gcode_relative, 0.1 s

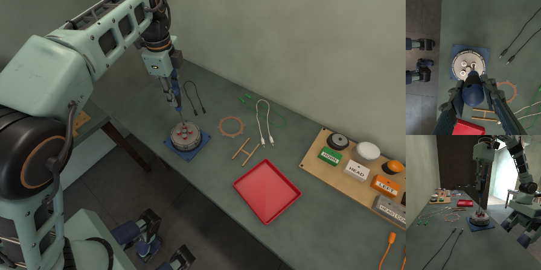R 552 131 253, 0 0 -100, 91 40 0, 32. Base. Camera 316 -253 689, 35 41 -84, 66 -75 -9

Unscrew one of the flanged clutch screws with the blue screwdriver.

G91 G1 X0.4 Y-0.1 Z1.0 A-0.1 B0.0 C10.5 S1.1
